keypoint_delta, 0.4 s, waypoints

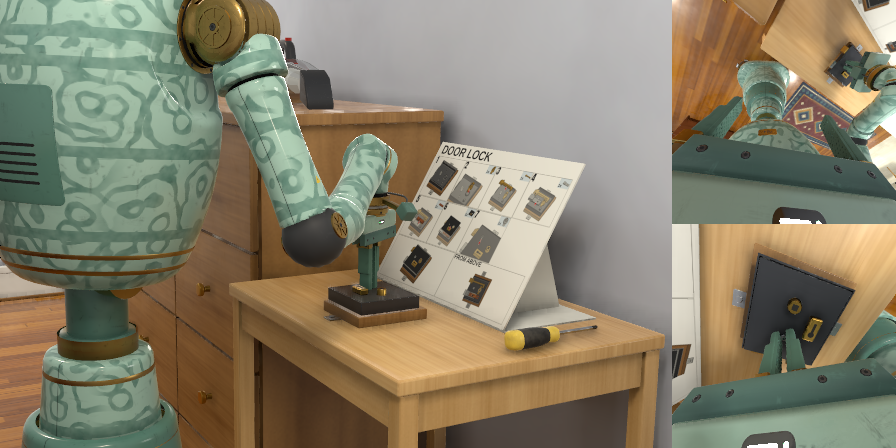R 59 386 1599, 0 100 0, -52 0 -86, 8. L -194 94 1746, 8 98 -18, 76 -18 -63, 110. Base. Camera 1237, 0 18 98, 100 -1 0

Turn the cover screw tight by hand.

R499499500495501499506501504 L500500500
